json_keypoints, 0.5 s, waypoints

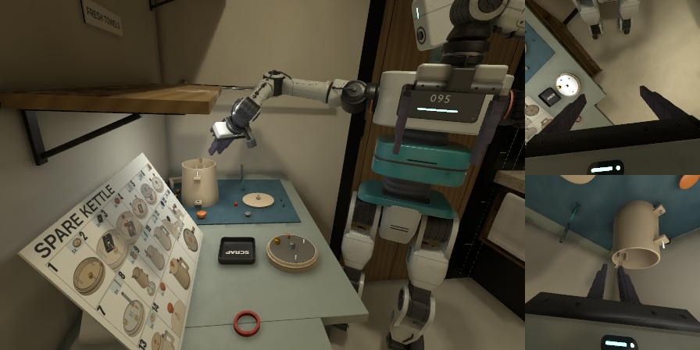R 258 -690 1003, -32 -67 -67, 90 -43 0, 24. L 439 -37 1137, 0 0 -100, 0 100 0, 128. Base. Camera 1043 -163 1261, -86 -36 -35, -40 91 5
{"right": {"points": [295.9, -609.1, 1082.9, 237.8, -680.5, 1002.7, 277.9, -699.3, 1002.8]}, "left": {"points": [438.8, -37.2, 1257.5, 438.8, 36.8, 1137.4, 438.9, -111.2, 1137.5]}, "base": [0.0, 0.0, 0.000]}

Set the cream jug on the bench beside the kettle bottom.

{"right": {"points": [290.3, -623.5, 1061.7, 227.2, -696.6, 987.1, 266.5, -717.0, 987.0]}, "left": {"points": [438.9, -37.3, 1257.4, 438.9, 36.8, 1137.4, 438.9, -111.2, 1137.4]}}
